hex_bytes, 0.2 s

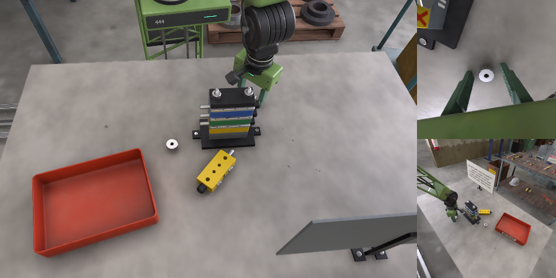R 135 634 534, 0 100 0, -77 0 64, 56. Base. Camera 638, 3 85 53, 100 -3 0

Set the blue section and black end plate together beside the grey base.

8008007CA8008008006D1800800800
